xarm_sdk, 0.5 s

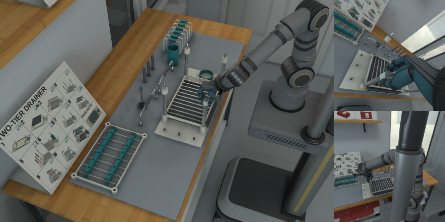R 350 226 200, -1 2 -100, 89 -45 -2, 17, tips 14 25 104, 21 54 105, 5 54 105. Base. Camera 158 1127 1141, 25 -63 -74, -93 -36 0
arm.set_servo_cartesian([350.2, 226.2, 199.9, -179.0, -0.6, 63.4])
arm.set_gripper_position(175)
arm.move_thumb(13.6, 24.9, 103.9)
arm.move_index(20.7, 53.9, 105.3)
arm.move_middle(5.2, 54.3, 105.2)
base.move(0.0, 0.0, 0.0)

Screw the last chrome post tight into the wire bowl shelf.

arm.set_servo_cartesian([350.8, 224.8, 200.5, -179.8, 0.1, -6.6])
arm.set_gripper_position(28)
arm.move_thumb(13.4, 29.2, 103.1)
arm.move_index(19.5, 51.2, 104.2)
arm.move_middle(5.2, 50.8, 104.1)
base.move(0.0, -0.1, 0.0)
